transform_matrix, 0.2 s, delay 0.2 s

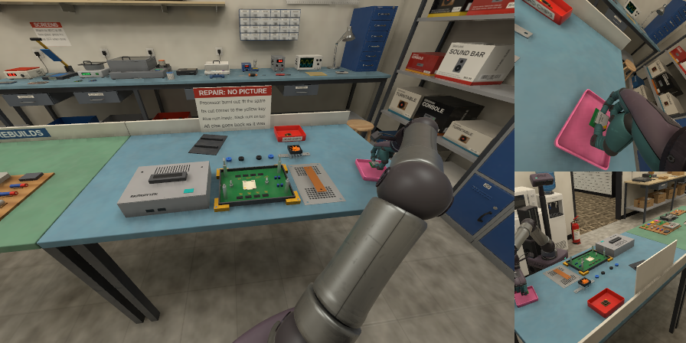R 400 -576 893, 0 0 -100, 85 -53 0, 12, tips 18 29 106, 17 66 107, 6 45 62, -10 42 56, -22 42 51. Base. Head -24 37. Camera 20 116 1341, 73 -32 -61, -41 -91 0
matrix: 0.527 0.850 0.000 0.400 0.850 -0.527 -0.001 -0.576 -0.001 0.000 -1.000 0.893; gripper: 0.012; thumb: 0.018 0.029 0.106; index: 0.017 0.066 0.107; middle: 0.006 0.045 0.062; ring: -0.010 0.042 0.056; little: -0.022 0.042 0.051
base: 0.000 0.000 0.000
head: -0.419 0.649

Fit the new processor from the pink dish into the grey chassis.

matrix: 0.683 0.731 -0.005 0.419 0.731 -0.683 -0.005 -0.500 -0.007 0.000 -1.000 0.899; gripper: 0.000; thumb: 0.018 0.035 0.104; index: 0.018 0.060 0.105; ring: -0.010 0.042 0.057; little: -0.022 0.042 0.050
